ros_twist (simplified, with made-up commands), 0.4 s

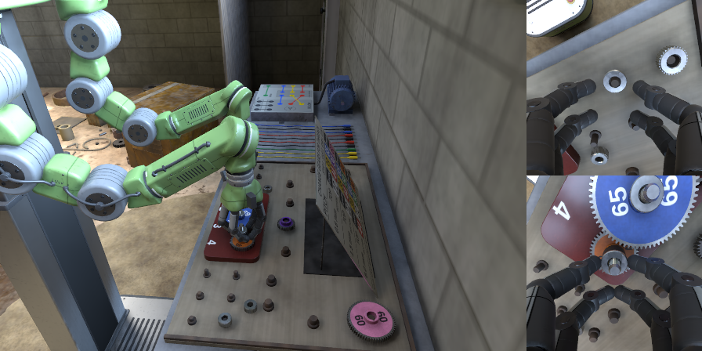R 514 -107 80, 0 0 -100, 77 64 0, 25, tips 19 -20 146, 18 21 147, -18 6 146, -18 -7 146. L 448 237 43, 0 0 -100, 43 90 0, 37, tips 19 26 146, 18 -27 146, -18 -26 146, -18 26 146. Base. Camera 653 -767 656, -11 84 -53, 99 11 -4

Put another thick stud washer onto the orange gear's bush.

right_twist: {linear: {x: 0.000, y: 0.000, z: 0.000}, angular: {x: 0.00, y: 0.00, z: 0.00}}
right_gripper: {position: 0.038}
right_thumb: {thumb_x: 0.000, thumb_y: -0.021, thumb_z: 0.001}
right_index: {index_x: 0.000, index_y: 0.019, index_z: 0.001}
right_middle: {middle_x: 0.000, middle_y: 0.032, middle_z: 0.002}
right_ring: {ring_x: 0.000, ring_y: -0.032, ring_z: 0.002}
left_twist: {linear: {x: 0.000, y: 0.000, z: -0.034}, angular: {x: 0.00, y: 0.00, z: 0.00}}
left_gripper: {position: 0.027}
left_thumb: {thumb_x: 0.000, thumb_y: -0.014, thumb_z: 0.000}
left_index: {index_x: 0.000, index_y: 0.013, index_z: 0.000}
left_middle: {middle_x: 0.000, middle_y: 0.010, middle_z: 0.000}
left_ring: {ring_x: 0.000, ring_y: -0.009, ring_z: 0.000}
cmd_vel: {linear: {x: 0.000, y: 0.000}, angular: {z: 0.000}}
